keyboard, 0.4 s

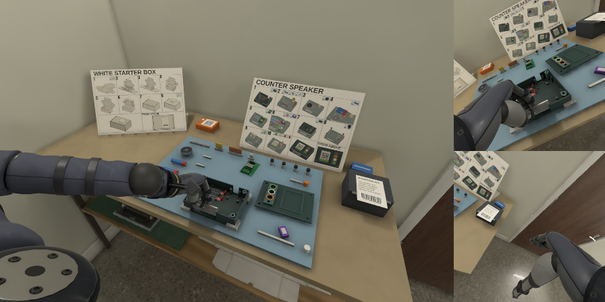R 500 248 125, 0 100 0, 54 0 84, 96, tips 15 -12 123, 21 106 124, 4 106 125, -13 107 122, -28 104 102. L -67 493 401, 25 97 -4, -40 7 -91, 0, tips 15 -41 123, 24 -53 125, 6 -52 126, -10 -43 56, -22 -41 51. Base. Head 33 37. Camera 560, 0 60 80, 100 0 0

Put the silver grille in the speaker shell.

L> a1 f4 i2 e1 l1
